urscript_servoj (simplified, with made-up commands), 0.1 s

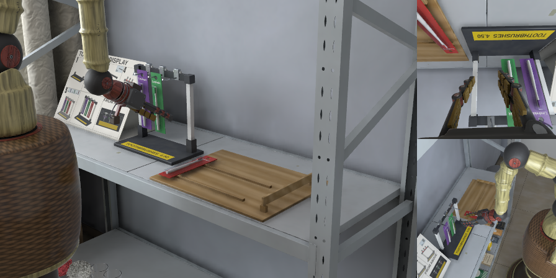R joints -20 15 48 116 7 -55 -1, 568 163 155, 81 18 -55, -23 97 -2, 60. Torso joints 255. Base. Camera -355 -1475 707, 53 78 -32, 82 -57 -2
servoj([-0.3434, 0.2659, 0.8320, 2.0194, 0.1268, -0.9642, -0.0243])
rq_move(138)
set_torso([0.255])
set_base([0.000, 0.000, 0.0000])

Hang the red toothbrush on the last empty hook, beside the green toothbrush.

servoj([-0.2599, 0.2528, 0.7387, 2.0274, 0.0521, -0.6873, -0.0671])
